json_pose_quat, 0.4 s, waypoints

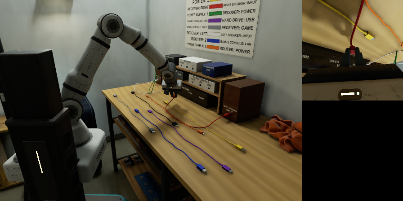R 433 -486 65, 55 -16 -82, 27 96 0, 13. Base. Camera -763 -423 491, 93 6 -36, 5 -100 -3
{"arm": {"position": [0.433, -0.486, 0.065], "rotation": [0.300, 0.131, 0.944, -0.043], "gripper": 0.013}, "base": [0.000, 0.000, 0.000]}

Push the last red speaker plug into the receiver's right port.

{"arm": {"position": [0.382, -0.513, 0.071], "rotation": [0.284, 0.350, 0.886, -0.111], "gripper": 0.000}}
